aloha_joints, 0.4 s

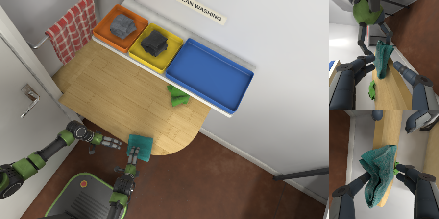R joints -15 -25 98 -5 -40 -4, 453 -120 23, 91 29 -30, 25 21 95, 52, tips 0 -35 145, 12 35 147, -12 34 147. L joints -11 -10 89 31 -66 -72, 428 -18 35, 27 -91 -31, -9 30 -95, 40, tips 0 29 145, 12 -28 147, -12 -28 146. Torso joints 708. Base. Camera 256 -249 1284, 36 9 -93, 50 -86 11
[-0.188, -0.179, 1.556, 0.542, -1.157, -1.262, 0.32, 0.000, 0.029, 0.145, 0.012, -0.028, 0.147, -0.012, -0.028, 0.146, -0.262, -0.431, 1.702, -0.082, -0.699, -0.074, 0.42, 0.000, -0.035, 0.145, 0.012, 0.035, 0.147, -0.012, 0.034, 0.147, 0.708, 0.000, 0.000, 0.000]

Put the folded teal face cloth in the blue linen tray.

[-0.188, -0.179, 1.556, 0.542, -1.157, -1.262, 0.31, 0.000, 0.029, 0.145, 0.012, -0.028, 0.147, -0.012, -0.028, 0.146, -0.453, -0.457, 1.696, -0.578, -0.682, 0.347, 0.33, 0.000, -0.030, 0.145, 0.012, 0.029, 0.146, -0.012, 0.029, 0.146, 0.708, 0.000, 0.000, 0.000]
